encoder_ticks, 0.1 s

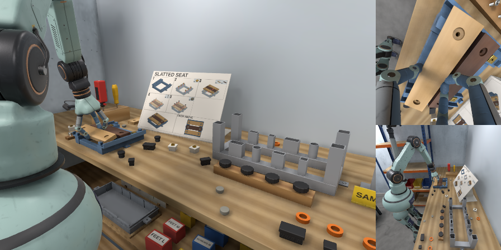R joints -51 37 112 -38 24 86, 333 361 59, 22 -1 -98, 97 -2 22, 37, tips 0 -41 146, 7 18 139, -5 18 138. Torso joints 307. Base. Camera -114 -463 354, 74 60 -30, 62 -78 -2
1466,2473,3321,1619,2321,3031,37,0,-41,146,7,18,139,-5,18,138,307,0,0,2048

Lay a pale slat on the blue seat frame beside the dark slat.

1466,2475,3320,1619,2320,3030,22,0,-28,143,3,12,136,-1,12,135,307,0,0,2048
